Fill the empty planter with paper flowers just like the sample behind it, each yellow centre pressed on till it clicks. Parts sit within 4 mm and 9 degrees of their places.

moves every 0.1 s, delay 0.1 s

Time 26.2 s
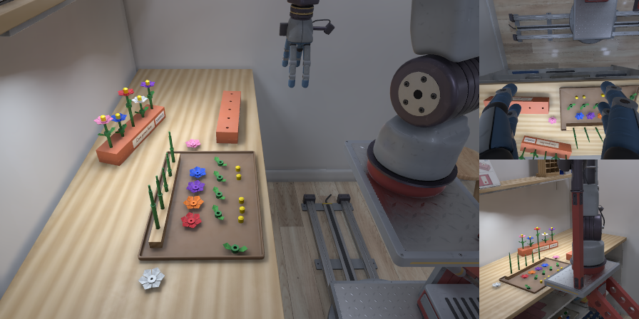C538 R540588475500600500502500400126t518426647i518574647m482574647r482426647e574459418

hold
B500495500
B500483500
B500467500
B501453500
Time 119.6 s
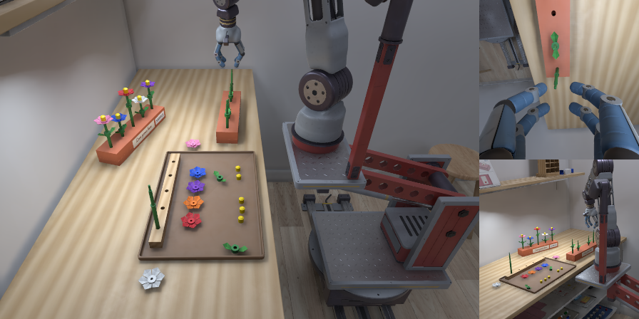C538 R489614563503598518400501507038t518473647i518526647m482526646r482474646e547500501

R488493465500516500500
R489496466499518500500
R490497467499519500500
R491498467500519500500
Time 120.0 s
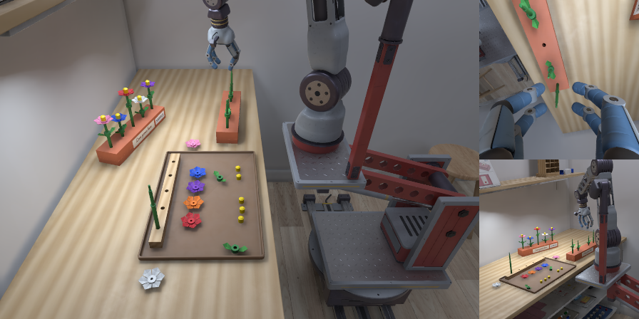C538 R485611548507598517405502532042t518471646i518529647m482528646r482472646e548499496

R491499467500519500500
R492501467499519500500
R493502467499519500500
R494502467500519501500
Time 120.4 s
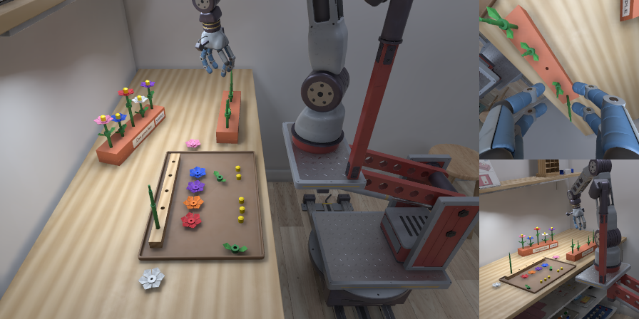C538 R481611534512598514418502557042t518471646i518529647m482529646r482471646e547499493

R495503467500519501500
R496504467500519500500
R496505467499519500500
R496505467499519500500
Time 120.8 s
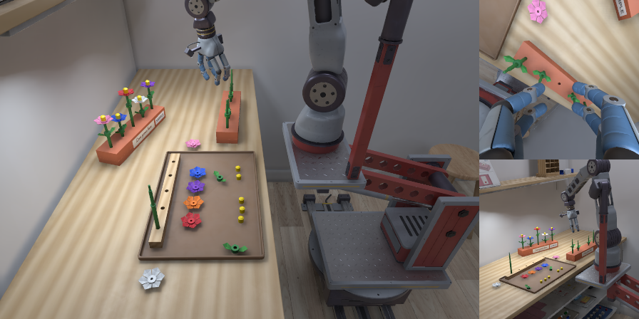C538 R479612519515598511437501578042t518471646i518529647m482529646r482471646e545499490

R497505467500519500500
R498506467500519500500
R499507467500519501500
R499508467499519501500
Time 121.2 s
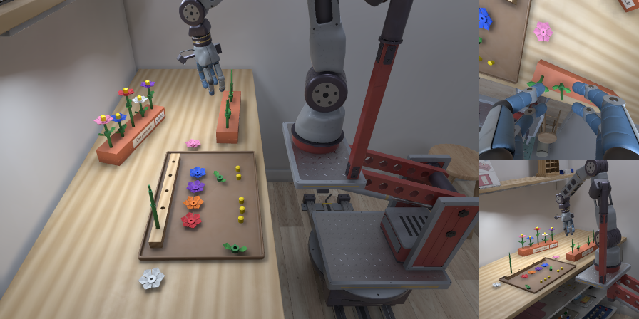C538 R478615504517598506462501592042t518471646i518529647m482529646r482471646e543499488

R500508467499519500500
R501509468500519500500
R501509468500519500500
R502509468500519500500
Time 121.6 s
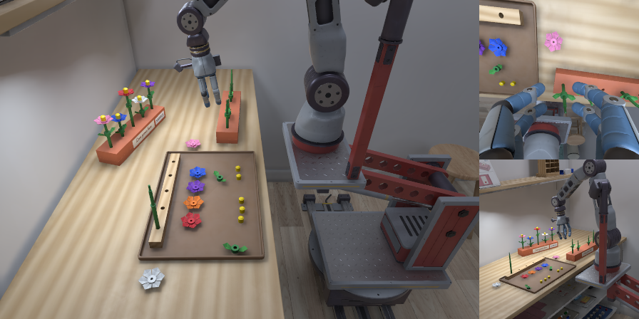C538 R478618490518598502489500599042t518471646i518529647m482529646r482471646e542499485

R502510468499519500500
R504511468499519501500
R504512469500519501500
R504511469500519500500
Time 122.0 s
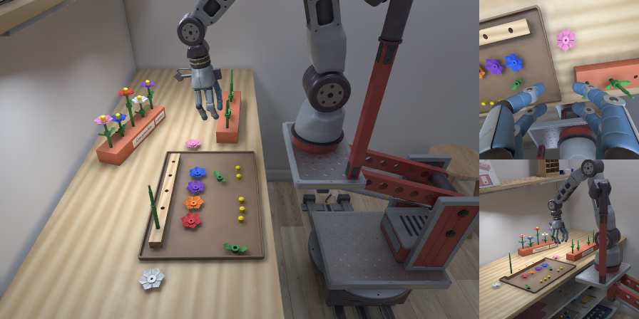C538 R480623476517598496518501598042t518471646i518529647m482529646r482471646e540500483

R505512469500519500500
R506513469500519500500
R506514470499519500500
R506515471499519500500
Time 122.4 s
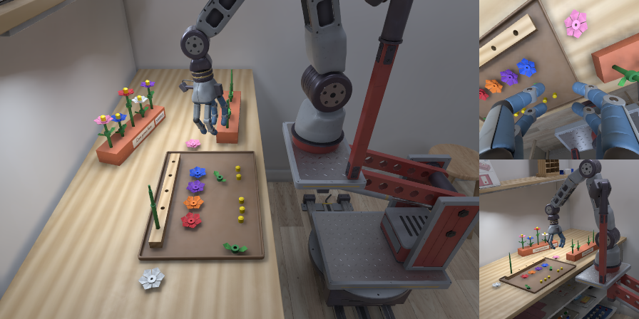C538 R482628462515598492545500589042t518471646i518529647m482529646r482471646e538500479

R507514470500519500500
R508516470500519500500
R509518469500519500500
R510520469500516500500
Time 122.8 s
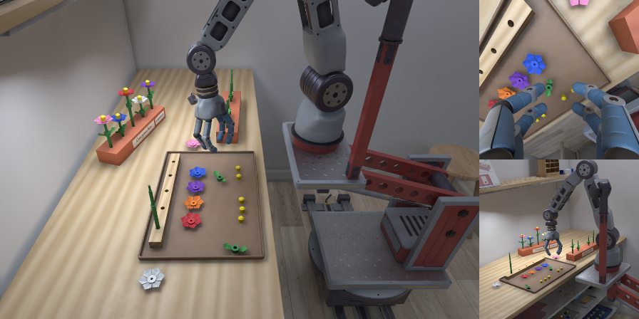C538 R485635449513599488569500573042t518471646i518529647m482529646r482471646e535501475

R511522469499512500500
R509521475499508501500
R506518482500505501500
R504513490
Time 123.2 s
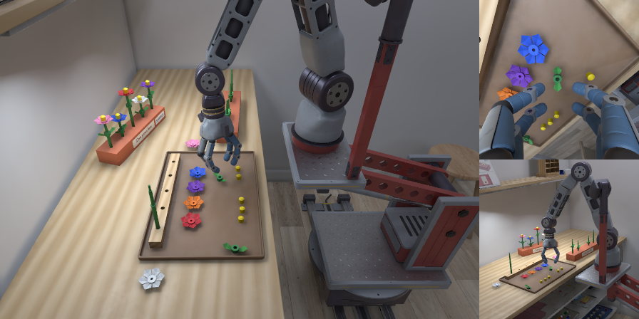C538 R489644438510599487580500561042t518471646i518529647m482529646r482471646e530504468

R502510495
R500505499499500500500
hold
R500499500
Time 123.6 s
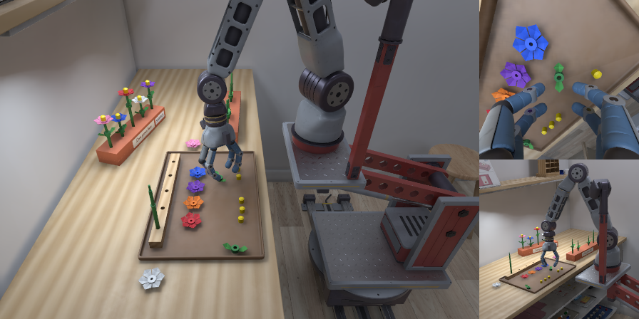C538 R489648436510599486580500559042t518471646i518529647m482529646r482471646e527506465

hold
hold
hold
R500506500t500503500i500496500m500497500r500503500
R500513501t500506500i500493500m500493500r500507500
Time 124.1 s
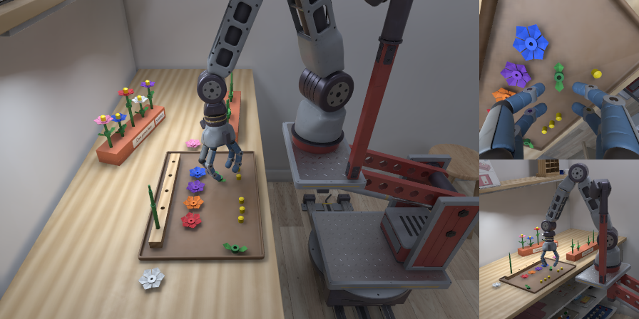C538 R490648435510598486580500559042t518471646i518529647m482529646r482471646e527505465

R500517501500500499500t500510500i500490500m500490500r500510500
R500516500t500511500i500489500m500489500r500511500
R500513500t500501500i500498500m500498500r500502500
R500508500t500501500i500497500m500498500r500502500
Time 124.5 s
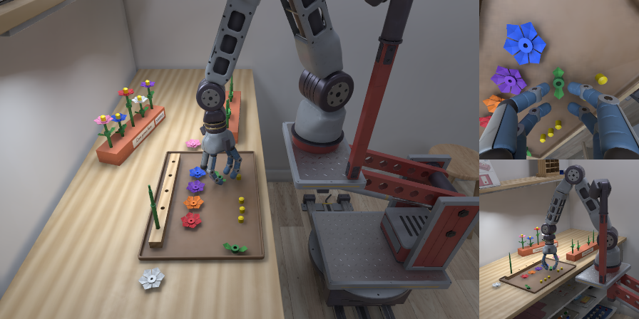C538 R489654436511598486580500560023t518480646i518520647m482520646r482480646e522509463

Rt500502500i500498500m500498500r500502500
R500501500t500505500i500495500m500495500r500505500
Rt500505500
Rt500501500m500499500r500501500
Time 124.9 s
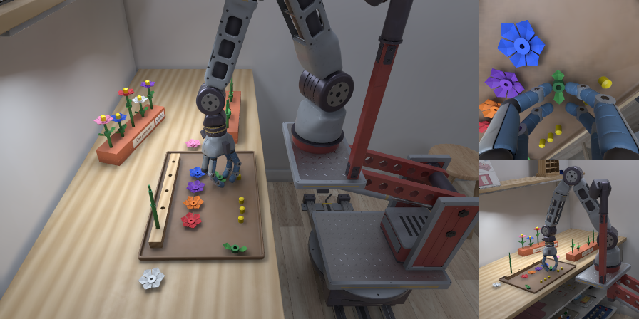C538 R489656436511598486580500560018t518483646i518517647m482517647r482483647e520510462

Ri500498499
R500500500
R500496500
R500491500
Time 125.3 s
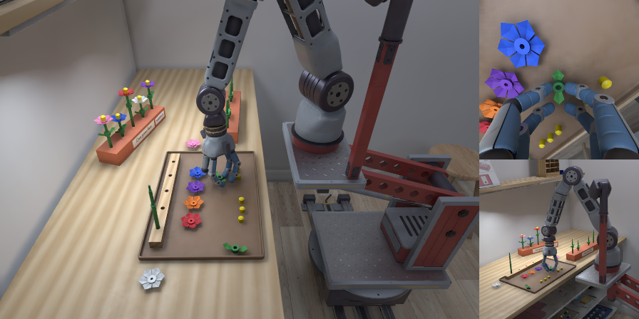C538 R489656436511598486580500560016t518483647i518516647m482515647r482485647e520510462

R500485503
R500480506
R500474513500502500500t500502499m500498499r500502499
R501470521501503500500
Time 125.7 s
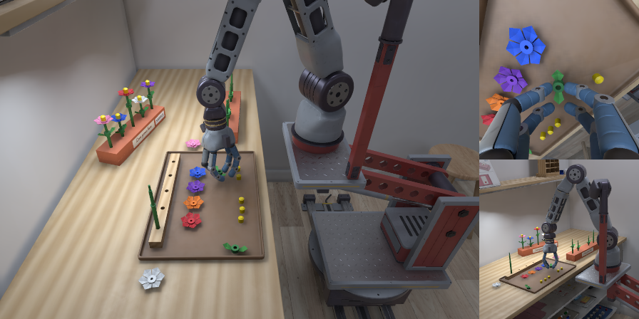C538 R490650437511598486580500559016t518483647i518515646m482516647r482484647e525506465

R502465530501505500500i500498500
R502463535500507500500
R502464539500508500500
R502467541500508499500
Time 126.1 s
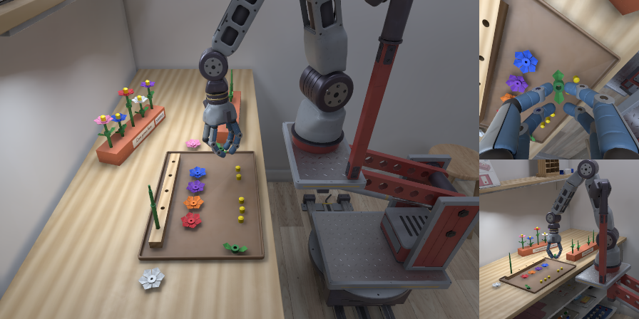C538 R490635449509598485585500553016t518484646i518516647m482514646r482486646e540500475

R502469543501508499500
R501471545501508500500
R502474547501508500500
R502476548500508500500
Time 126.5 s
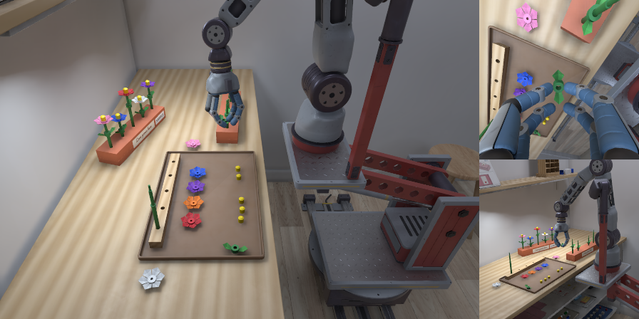C538 R491622467507598484591500542015t518484646i518515647m482514646r482486646e556497483

R502479549500508500500
R502481550501508499500
R502484551501508499500
R502486552501508500500
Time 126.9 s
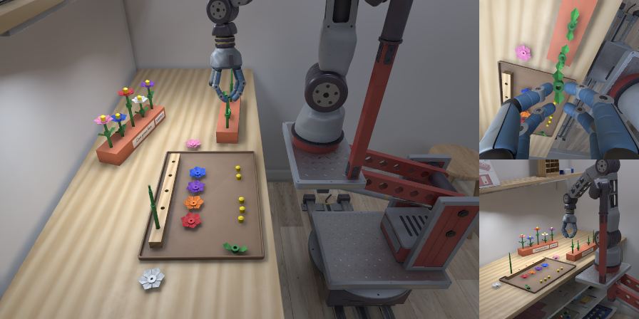C538 R492612488505598483595500531015t518484646i518515647m482514646r482486646e564496484

R502488552501508500500
R502491553501508499500
R502494554501508499500
R502496554501508500500
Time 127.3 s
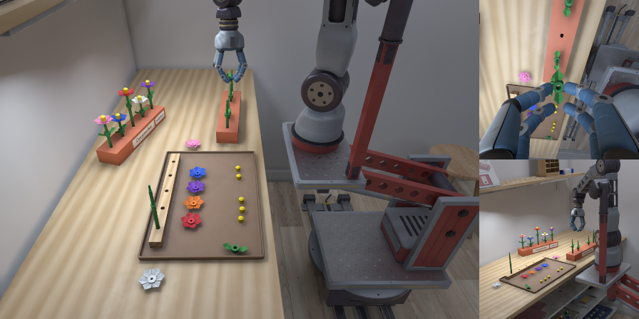C538 R493607510503598482598500519015t518484646i518515647m482514646r482486646e563496485

R502498554501508500500
R502501554500508500500
R502504553500508500500
R502506552501508500500
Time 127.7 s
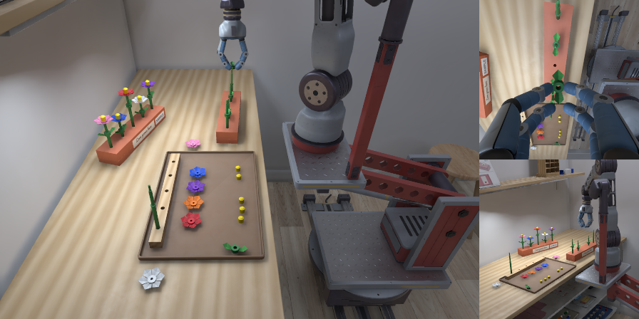C538 R494605534501598482600500507015t518484646i518515647m482514646r482486646e556497492

R502508546501506499500
R502510540501503499500
R501511531501502500500
R501512522i500498499
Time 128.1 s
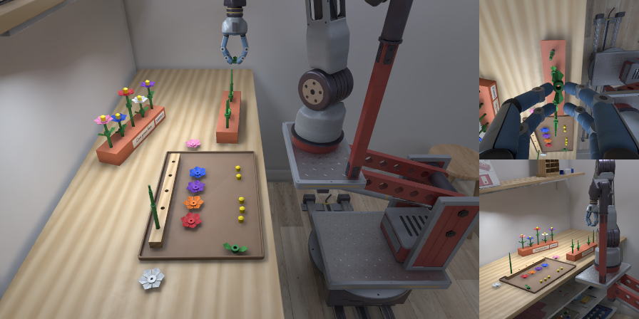C538 R495608554500598482600499498015t518484646i518515647m482514646r482486646e549500504

R500510512
R500508505
R500504502
hold
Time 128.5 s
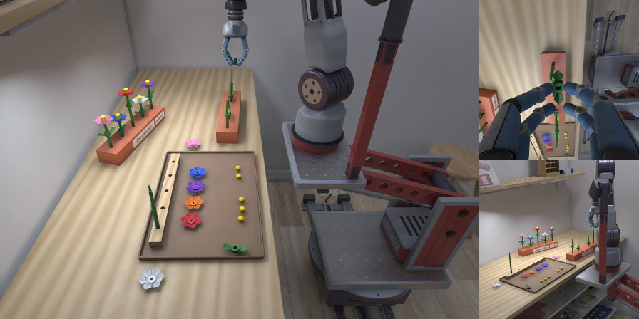C538 R496613560500598482600500497015t518484646i518515647m482514646r482486646e546502509

hold
hold
hold
R498501499
R496503499
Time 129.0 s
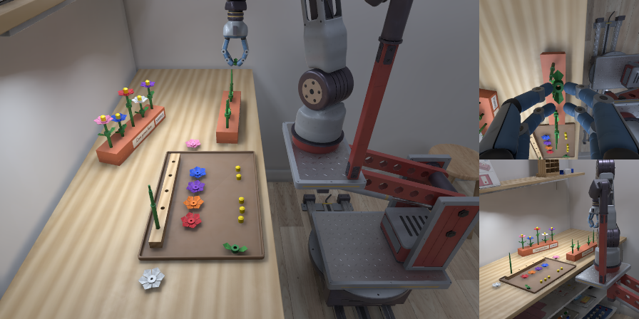C538 R496613560500598483600500497015t518484646i518515647m482514646r482486646e546502509

R494504499
R493504499
R494504499
R495504499
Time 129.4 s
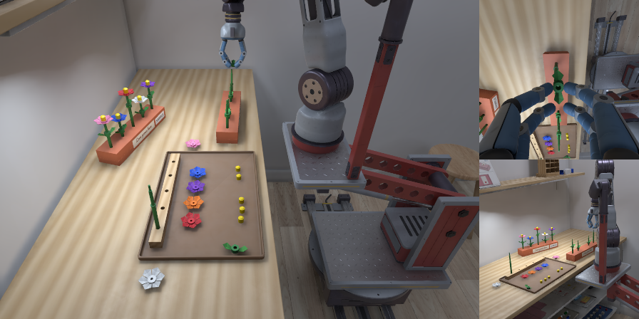C538 R493615560500598483600500497015t518484646i518515647m482514646r482486646e544502510

R496503500
R498504500
R500505500
R500506500
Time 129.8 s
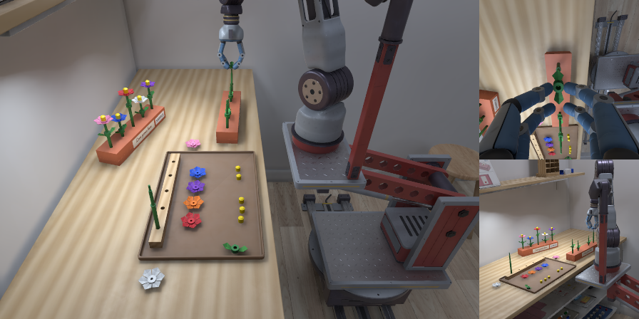C538 R492616560500598483600500497015t518484646i518515647m482514646r482486646e543503511

R500507500
R500508500
R500507500
R500505500
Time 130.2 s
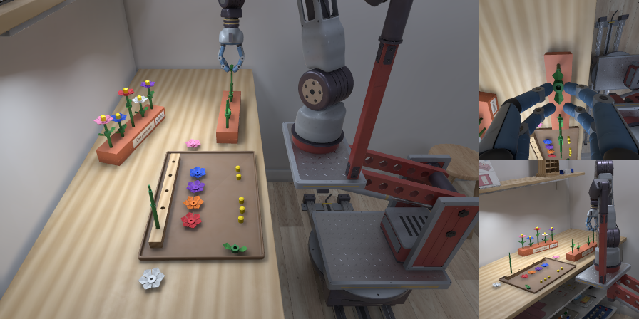C538 R492619560500598483600500497015t518484646i518515647m482514646r482486646e542503512

R500503500
hold
hold
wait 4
R500500500499502500500
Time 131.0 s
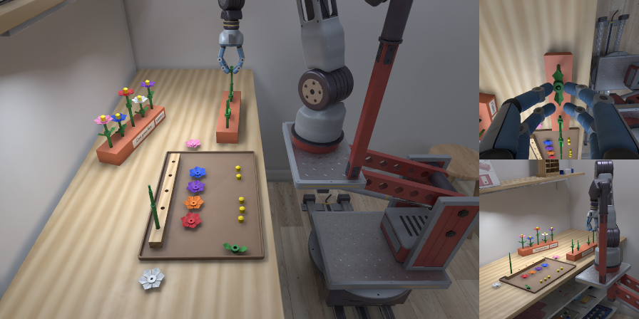C538 R492620560500598483600500497015t518484646i518515647m482514646r482486646e541504513

R500500500498504500500
R500502500498504500500
R500503500
R501504500
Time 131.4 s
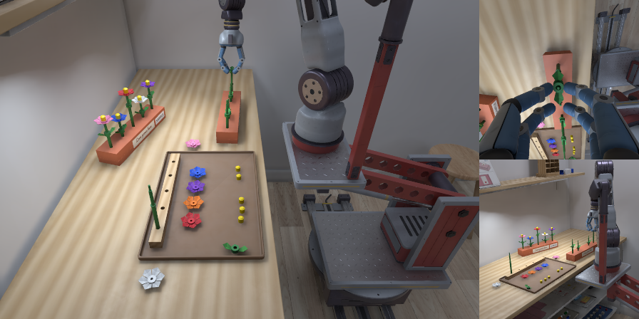C538 R492621560499598480600500492015t518484646i518515647m482514646r482486646e541504514

R501504500
R500506500
R500507500
R500510500501499500500
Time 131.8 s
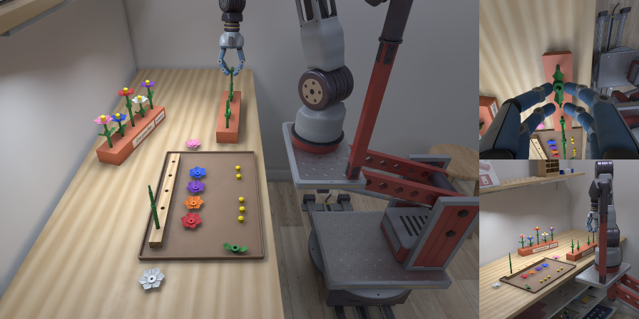C538 R492623560499598480600500492014t518484646i518514646m482514646r482486646e541504515

R500513500501498500500
R500515500501497500500
R500514499501498500500
R500513499501499500500
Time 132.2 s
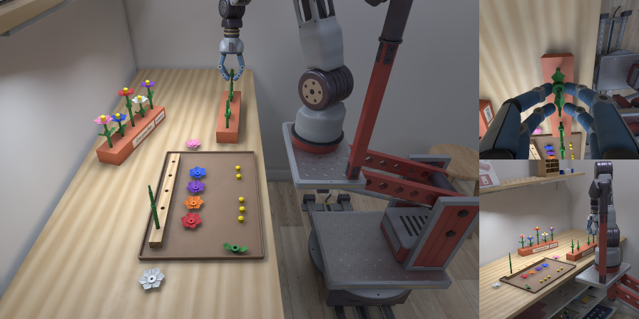C538 R492629560500598482600500495013t518485646i518514646m482514646r482486646e539506517

R500511500501499500500
R500507500
R500504500
hold
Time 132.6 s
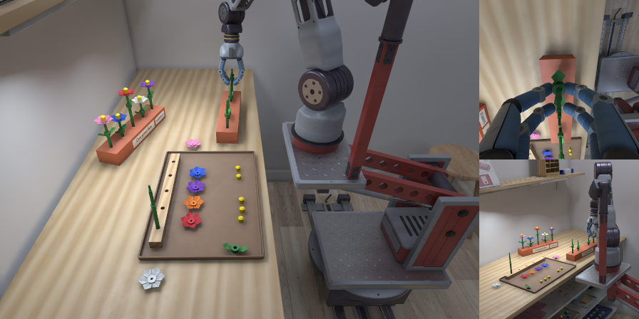C538 R492633560500598483600500496013t518485646i518514646m482514646r482486646e537507518

R500501500
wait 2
R500501500
Rt500498500i500502500m500502500r500498500
R500502500t500495501i500506501m500506501r500494501
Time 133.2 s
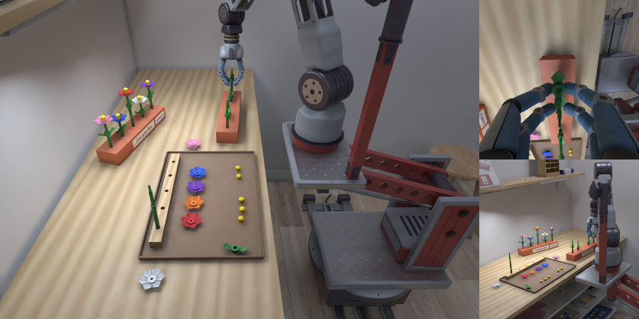C538 R492633560500598483600500496013t518485646i518514646m482514646r482486646e537507519

Rt500493501i500509501m500509501r500491501
hold
Ri500505500
hold
